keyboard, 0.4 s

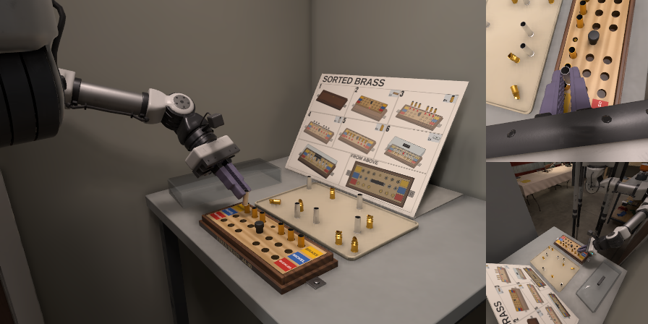R -21 296 701, 59 70 -40, -57 1 -82, 10. Base. Camera 374, -2 32 95, 100 6 0

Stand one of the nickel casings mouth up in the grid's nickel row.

> a20 f19 s6 k4 q14 l8 x4
